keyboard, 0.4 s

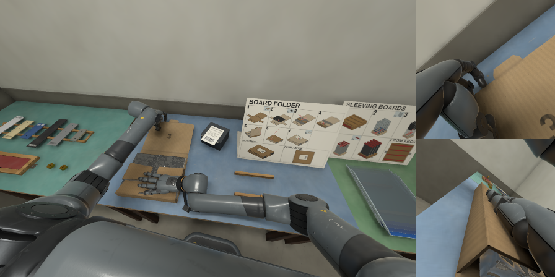R -219 650 227, -44 90 6, -88 -44 20, 28, tips 56 104 74, 33 144 96, 6 154 101, -22 145 96. L -279 587 596, 1 100 0, -12 0 -99, 30, tips 17 -17 108, 27 -82 111, 6 -44 75, -13 -41 67. Base. Head 12 50. Camera 1420, 0 77 64, 100 0 0

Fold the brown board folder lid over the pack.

R> thumb -1 0 0 index 0 1 -3 L> a3 r42 s13 i11 l1 x16 index 0 5 -3
